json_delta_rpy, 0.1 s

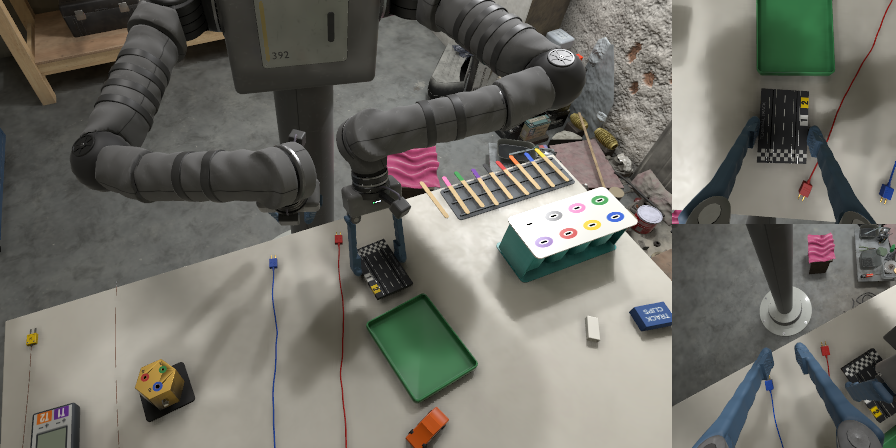R 419 -64 88, -43 6 -90, 14 99 0, 34. L 507 83 28, 37 7 -93, 18 -98 0, 75. Camera 991 -77 798, -60 10 -79, 16 99 0

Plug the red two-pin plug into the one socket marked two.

{"right": {"position": {"x": 3.5, "y": 8.7, "z": -2.0}}, "left": {"position": {"x": 2.0, "y": 8.9, "z": 17.2}, "rotation": {"roll": 0.0, "pitch": 0.3, "yaw": -2.7}, "grip": 0.53}}
